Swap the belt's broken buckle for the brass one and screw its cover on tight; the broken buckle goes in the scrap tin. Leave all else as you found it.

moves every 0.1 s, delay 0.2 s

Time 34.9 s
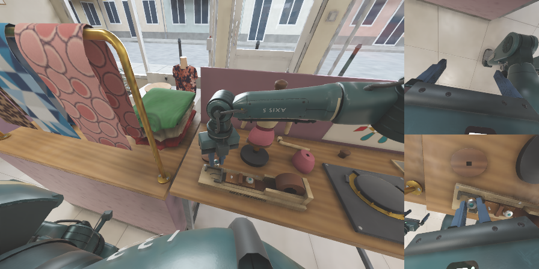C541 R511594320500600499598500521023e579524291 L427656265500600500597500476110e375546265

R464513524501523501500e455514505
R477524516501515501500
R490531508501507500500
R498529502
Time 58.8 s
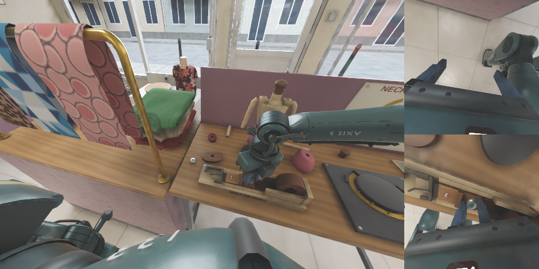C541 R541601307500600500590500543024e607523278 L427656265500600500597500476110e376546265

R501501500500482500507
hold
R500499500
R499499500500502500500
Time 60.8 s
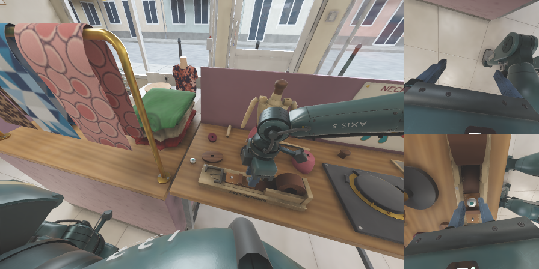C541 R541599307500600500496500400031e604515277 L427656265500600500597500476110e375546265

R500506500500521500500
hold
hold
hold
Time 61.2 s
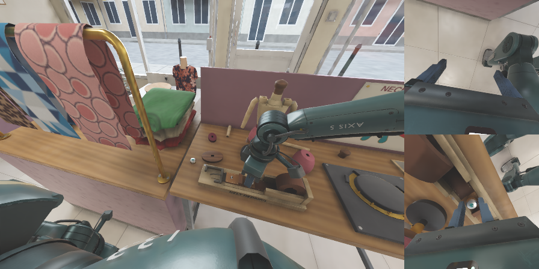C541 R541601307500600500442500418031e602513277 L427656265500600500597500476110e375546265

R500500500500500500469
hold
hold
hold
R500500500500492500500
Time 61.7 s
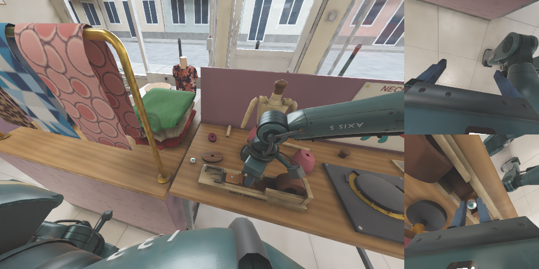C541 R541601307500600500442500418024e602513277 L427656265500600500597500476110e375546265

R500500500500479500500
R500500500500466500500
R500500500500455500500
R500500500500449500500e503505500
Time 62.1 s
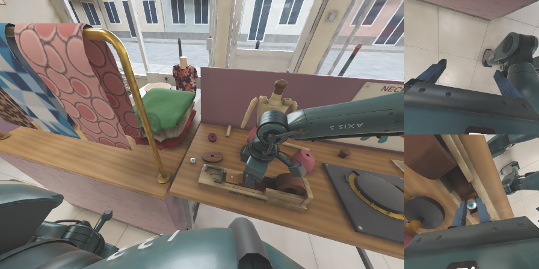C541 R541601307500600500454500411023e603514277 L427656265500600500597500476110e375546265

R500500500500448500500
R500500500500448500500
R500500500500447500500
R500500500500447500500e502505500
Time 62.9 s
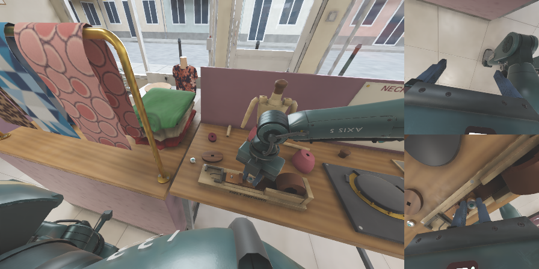C541 R541601307500600500583500445023e606519278 L427656265500600500597500476110e375546264

R500500500500447500500
R500500500500453500500
R500500500500464500500e500501500
R500500500499478500500
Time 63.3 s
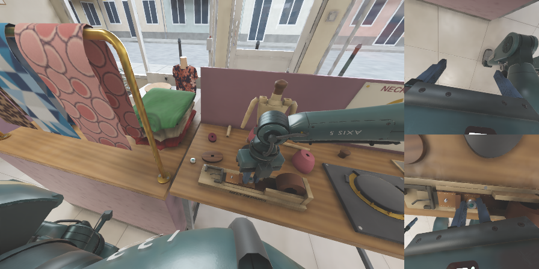C541 R541601307500600500598500519023e607522278 L426656265500600500597500476110e375546265

R500499500500490500500
R500498500500498500500
R500497500
hold
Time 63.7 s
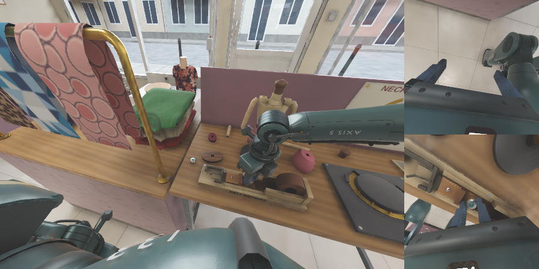C541 R541601307500600500585500553023e607523278 L427656265500600500597500476110e375546264

R500499500
hold
hold
R499489501500501500500
R497480505500506500500
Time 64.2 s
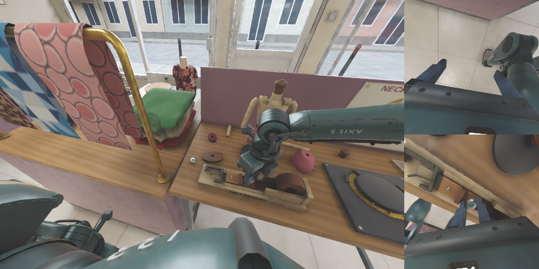C541 R541600307500600500585500552023e607522278 L427656265500600500597500476110e375546264

R490484518500523500500
R483495532500541500500
R479503539500550500500e467499521
R479508538500550500500e466501520
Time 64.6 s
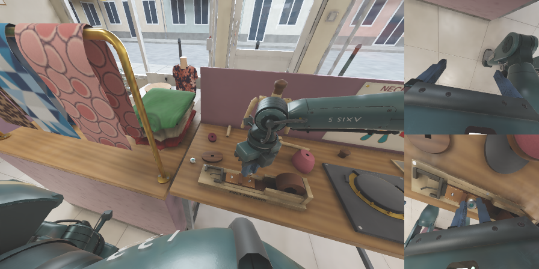C541 R538594312500600500595500532023e605520278 L426656265500600500597500476110e375546265

R485520528501536500500
R493533515501519500500
R498532505501507500500
R499522501
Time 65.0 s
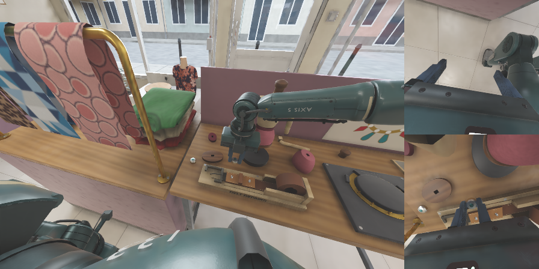C541 R530600325500600499596500473023e592521286 L427656265500600500597500476110e375546264

R500511500
R501504500500500500500
hold
hold
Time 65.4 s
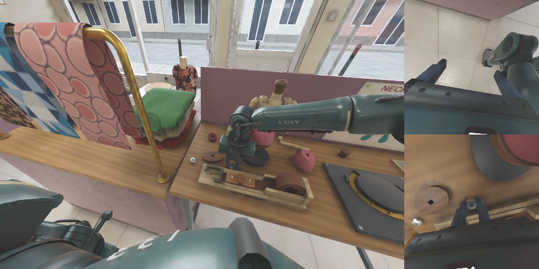C541 R530608326500600500595500469023e590527288 L427656265500600500597500476110e375546264

hold
R500501500
R500503500
R500504500
R500503500
R500503500
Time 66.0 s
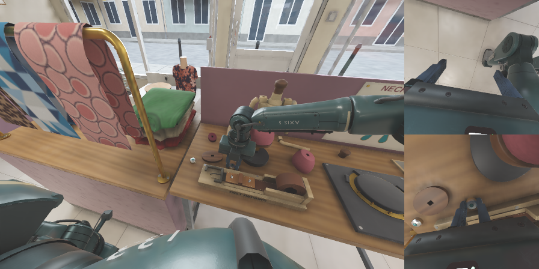C541 R530609326500600500595500469023e590527288 L427656265500600500597500476110e375546264

R500504500
R500500500
hold
hold
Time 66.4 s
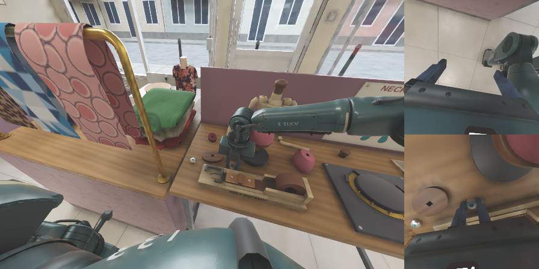C541 R530609326500600500595500469023e590527289 L427656265500600500597500476110e375546264

hold
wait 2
R500500500500500500510
hold
hold
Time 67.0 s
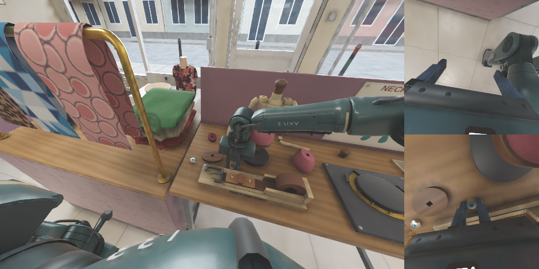C541 R530609326500600500595500469024e590527288 L427656265500600500597500476110e375546264

hold
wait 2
R500488500
R500475499500502500500
R500465496500510500500
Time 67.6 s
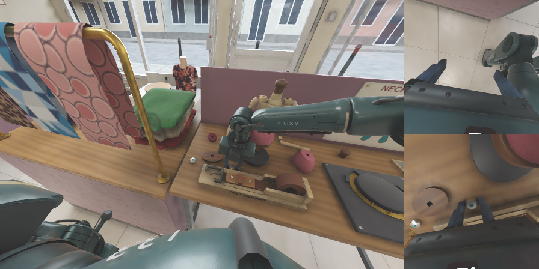C541 R530609326500600500595500469033e590527288 L427656265500600500597500476110e375546264

R501464491500521500506
R503475485500536500500
R504491480500549500507e507481490
R504501478500555501500e505483491
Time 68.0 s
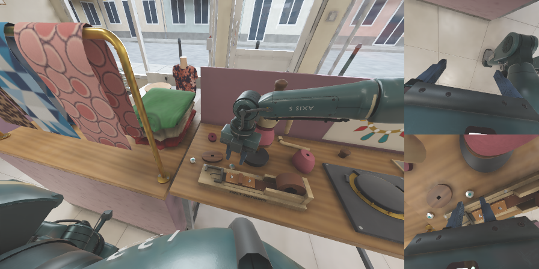C541 R531595323500600500586500450039e592520286 L427656265500600500597500476110e375546264

R504502478500556500504e504483491
R504501479500553500500
R504501481500548500500
R503501485500537500500
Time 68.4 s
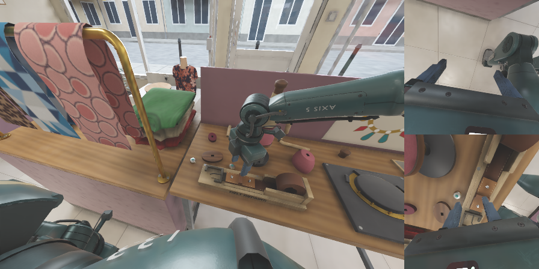C541 R533595314500600500526500403048e595513282 L426656265500600500597500476110e375546264

R502501490500524500500
R501500496500513500500
R500500499500504500503
hold
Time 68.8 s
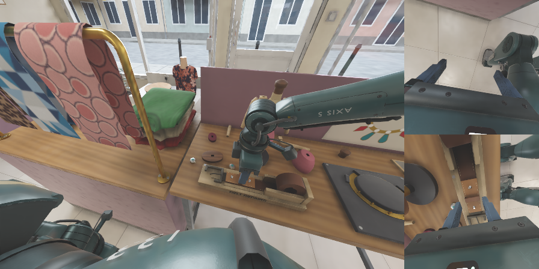C541 R534595308500600500478500402048e596509279 L427656265500600500597500476110e375546264

hold
hold
hold
R500509500
R500517500499500500497
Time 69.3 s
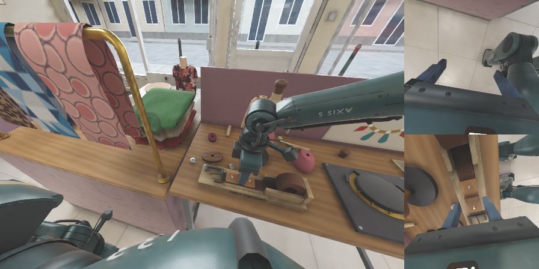C541 R534595308500600500477500403051e596508279 L427656265500600500597500476110e375546264

R500519500e496507506
R500515500
R500509499
hold
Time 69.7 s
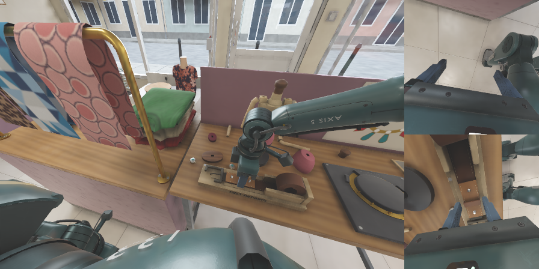C541 R534601308500600499477499403048e595511281 L427656265500600500597500476110e375546264

hold
R499500500500500500472
hold
hold
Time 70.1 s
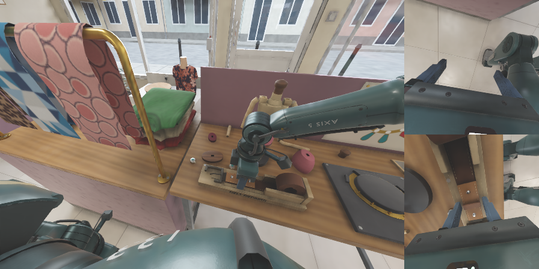C541 R534603308500600500477500403048e594512282 L426656265500600500597500476110e375546264

hold
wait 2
R500496500
R500492500
R500490500
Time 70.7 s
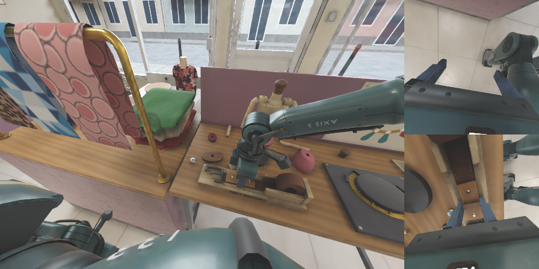C541 R534603308500600499477500403037e594512282 L427656265500600500597500476110e375546264

R500491500
hold
R500498500
hold
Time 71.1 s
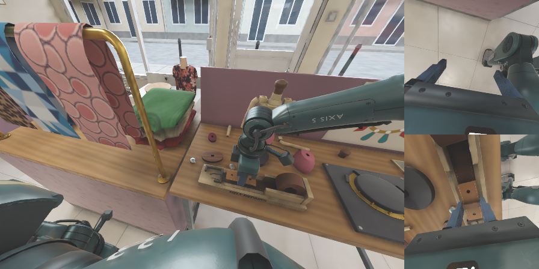C541 R534599308500600500477500403037e595510281 L427656265500600500597500476110e375546264

hold
R498491501501498501500
R492483502501492501500
R476486504500476500500
R460495507500461499500
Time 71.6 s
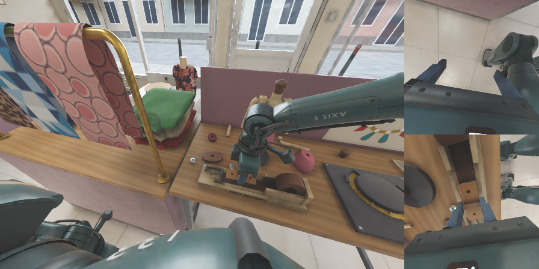C541 R533596308499600500479500402037e595509280 L426656265500600500597500476110e375546264

R451500508500452499500e462512522
R450500509500449500500e460514520
R448500509500448501500e459516518
R448501509500448501500e458517515
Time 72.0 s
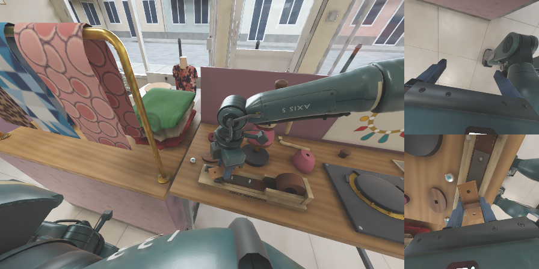C541 R519594310500600500527500404037e585512285 L427656265500600500597500476110e375546264

R450504509501449500500
R453510508501453500500
R468523505500468500500
R485533503500484500500
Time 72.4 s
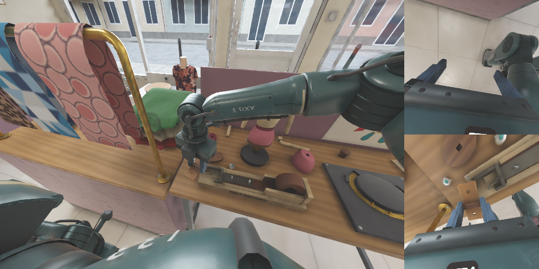C541 R495595314500600500590500456037e567519292 L427656265500600500597500476110e375546265

R496531501500494501500
R500521500
R501511500
hold
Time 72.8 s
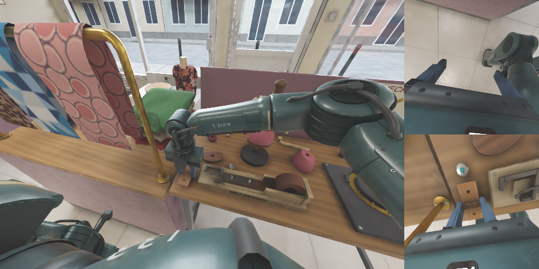C541 R488607315500600499597500477037e557528294 L427656265500600500597500476110e375546264

R500500500
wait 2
R500501500
R500503500
R499504500
R499503499
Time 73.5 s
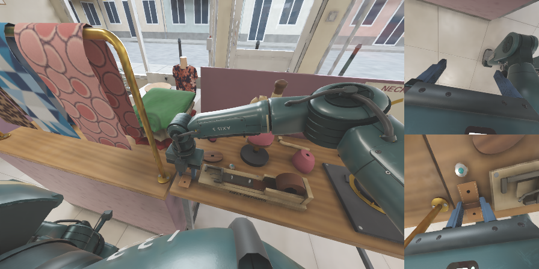C541 R488609315499600500597500477037e557530294 L427656265500600500597500476110e375546264

R500503500
R501504500
R500500500
hold
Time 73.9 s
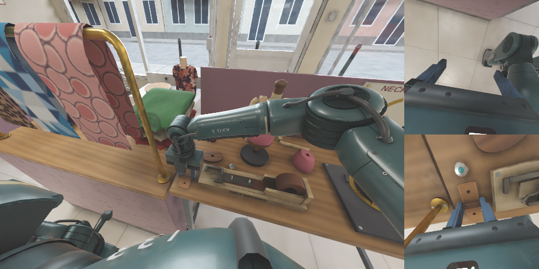C541 R488610315499600500597500477037e557531294 L427656265500600500597500476110e375546265

hold
hold
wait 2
R501500500500500500511
hold
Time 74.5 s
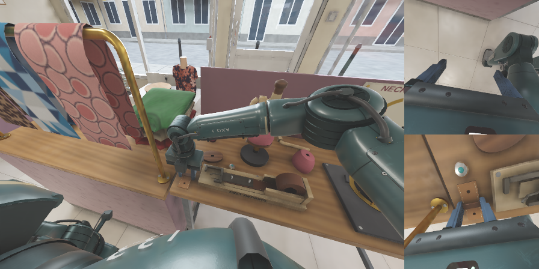C541 R488610315500600500597500477037e557531294 L427656265500600500597500476110e375546264

hold
hold
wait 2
R500489500
R500478500500501500500
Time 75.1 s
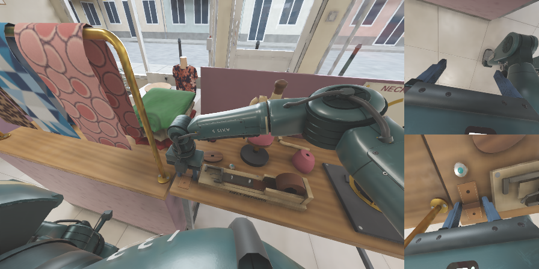C541 R488610315500600500597500477048e557531294 L427656265500600500597500476110e375546264

R502468500501504500500
R507465499500510499506
R517473498500526500500
R526487497500541500507
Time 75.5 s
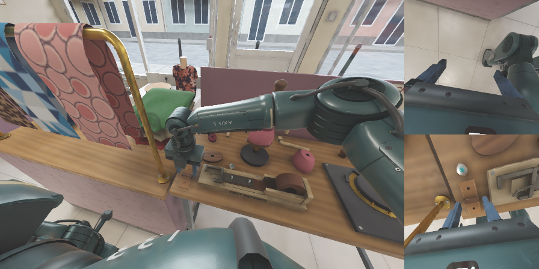C541 R489602315500600500597500475048e558526294 L427656265500600500597500476110e375546264

R531496497500548500500
R532499497500550500505e525483492
R532501496500551500500e524483491
R532501496500550500505e523484490
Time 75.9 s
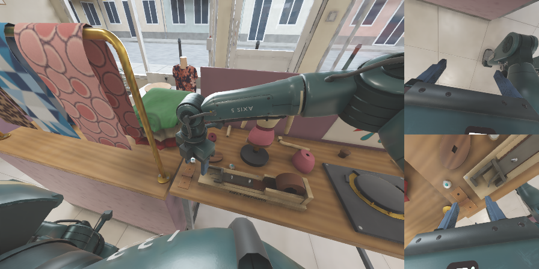C541 R498594314500600500572500431060e567519292 L426656265500600500597500476110e375546264

R529501497500545500500
R525501498500539500500
R519501498500531500500
R512501498500520500500
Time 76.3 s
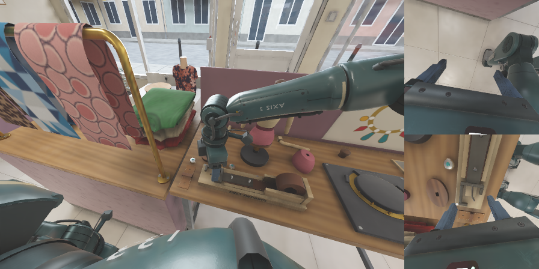C541 R510595313500600501517501401070e577512288 L426656265500600500597500476110e375546264

R505500499500510500500
R502500500
hold
hold
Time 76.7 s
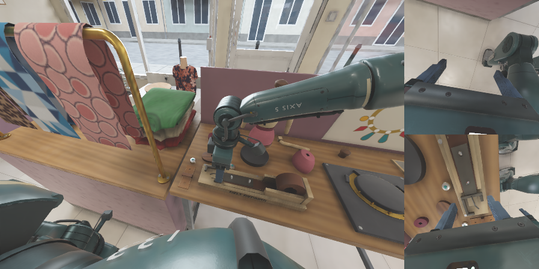C541 R517595312500600501477501403070e581510286 L427656265500600500597500476110e375546264

R500509500
R500518500
R500521500
R499517500
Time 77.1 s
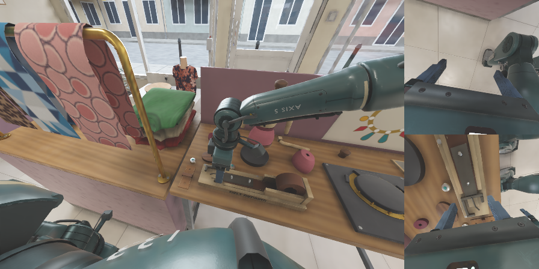C541 R517598312500600500477501403070e581511286 L427656265500600500597500476110e375546264

R500509500
R500503500
hold
R500500500499500500470
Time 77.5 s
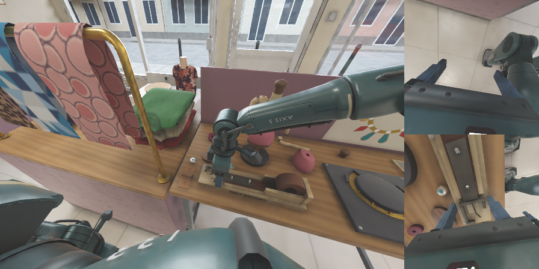C541 R517603312500600500477501403070e580514288 L427656265500600500597500476110e375546264

hold
hold
hold
hold
hold
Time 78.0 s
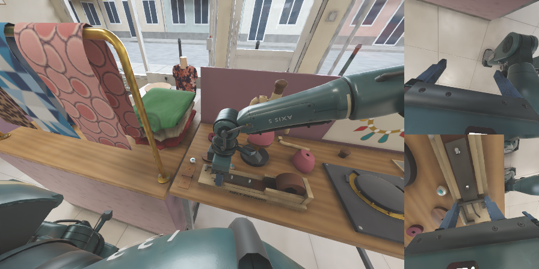C541 R517603312500600500477500403058e580515288 L427656265500600500597500476110e375546264

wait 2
R500496500
R500493500
R500491500
R500492500
R500492500
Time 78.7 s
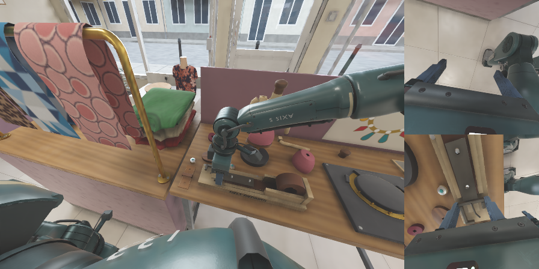C541 R517602312500600500477500403057e581514288 L427656265500600500597500476110e375546264

R499492500
hold
R500498500
hold
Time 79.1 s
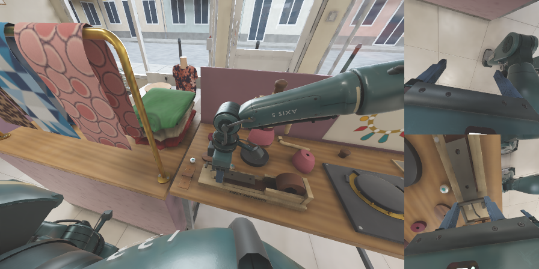C541 R517599312500600500477500403057e581513287 L427656265500600500597500476110e375546264

hold
R500489500
R500477499e503486493
R502467497e506481489
R507464494e511480486
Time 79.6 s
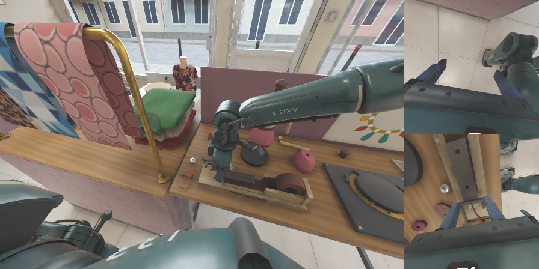C541 R517597312500600500477500403057e581512287 L427656265500600500597500476110e375546264

R518472484500500500500
R529484474
R536494469
R538498467
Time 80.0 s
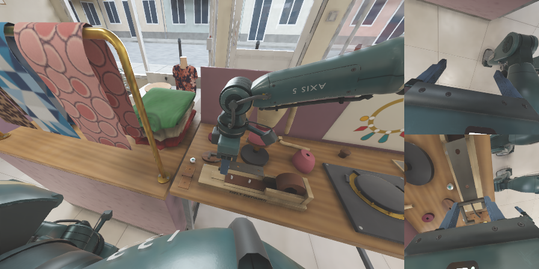C541 R520584310500600500477500403057e587504281 L427656265500600500597500476110e375546264

R538500466
R538501466e537498467
R539500466e537500463
R538500467e537504461
